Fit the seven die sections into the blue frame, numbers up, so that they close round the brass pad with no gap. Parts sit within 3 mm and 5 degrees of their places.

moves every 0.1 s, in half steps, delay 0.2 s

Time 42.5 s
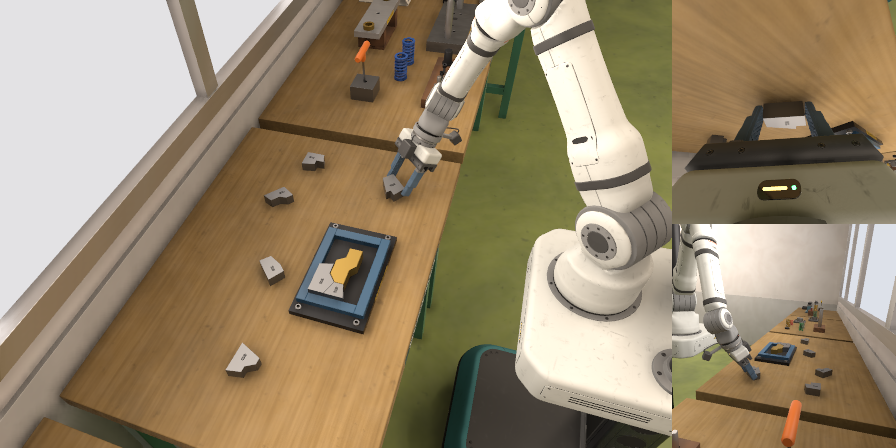C549 R523724473456587478544500410058e573593445

R500498500500500500500
hold
hold
hold
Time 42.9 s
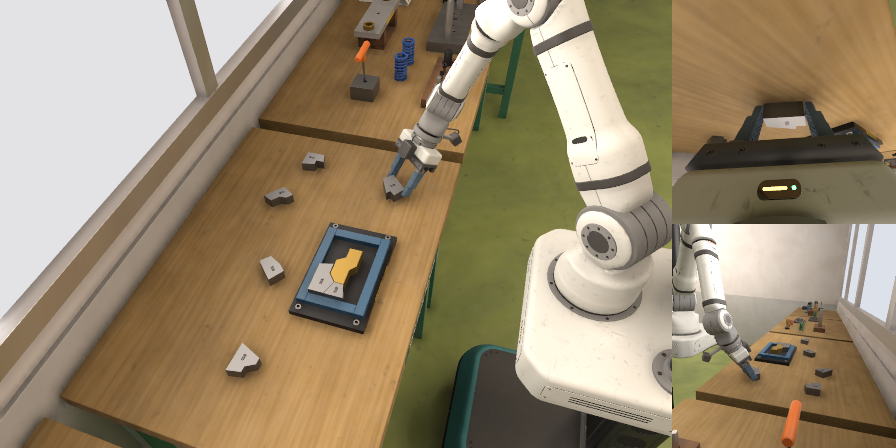C549 R523724473455586477544499410058e573593445

hold
hold
R502500499502500499519
hold
hold
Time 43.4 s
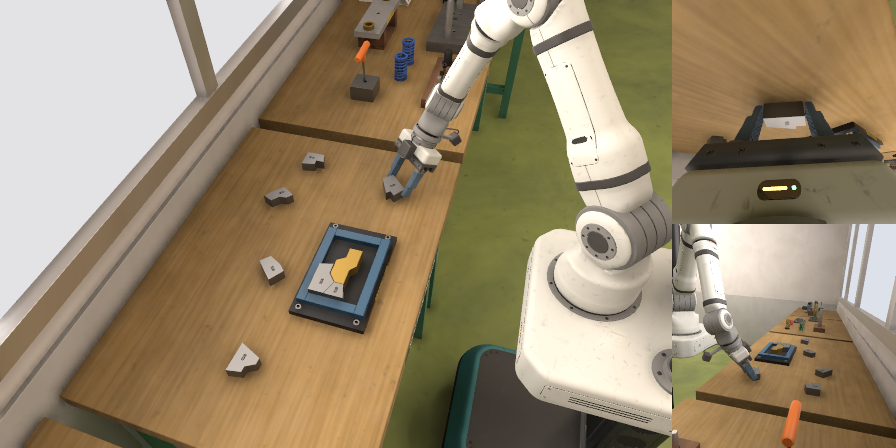C549 R523724473455587478544500410058e573593445

hold
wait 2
R500498500
R503494501
R506486504503502501500
